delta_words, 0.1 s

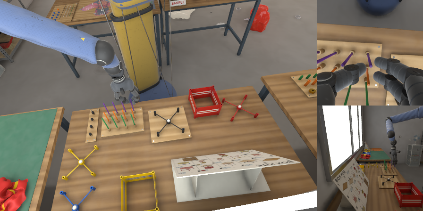R -206 723 582, 7 99 7, 99 -8 13, 13, tips 0 -19 177, 15 17 178, -15 17 178. Base. Camera 869, -5 80 60, 100 7 0

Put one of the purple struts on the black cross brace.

R down 5 tipaway 0 close 1t500500500i500499500m500500500 B500500500
